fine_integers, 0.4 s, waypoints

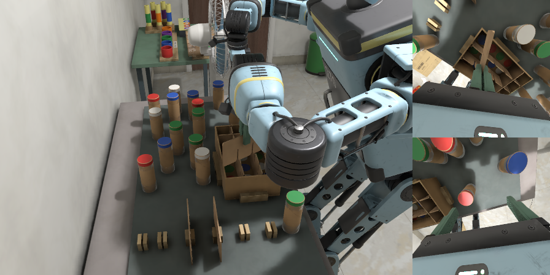R 377 -244 186, 1 0 -100, 0 -100 0, 110. L 380 129 189, 0 1 -100, 53 -85 0, 2. Base. Camera 475 909 752, 1 -81 -58, -100 1 -3
37663,-24406,18616,31404,-9,165,11000,37987,12876,18892,-30128,-8714,-34,217,0,0,0

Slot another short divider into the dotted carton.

37669,-24393,18600,31412,-7,167,11000,37064,2040,17565,-31405,-1268,-9,18,3,-1,0
